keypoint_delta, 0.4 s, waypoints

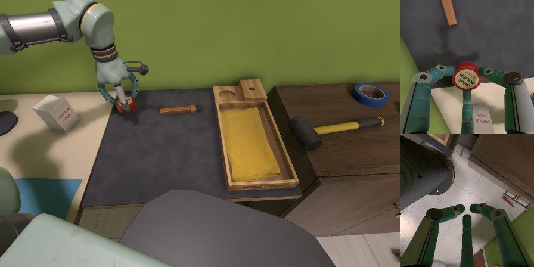R 380 296 135, -1 100 0, 100 1 6, 13, tips 0 -14 146, 13 7 146, -13 7 146. L -238 411 470, 0 100 0, 42 0 -91, 51, tips 0 33 146, 30 -17 146, -29 -17 146. Base. Head 19 50. Camera 1286, 0 77 63, 100 0 0

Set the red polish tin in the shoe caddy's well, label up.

R501500500495501501504501501t500499500i500500500m500500500 L641488541494501512505501485t500485495i481512492m519511493 B500500500
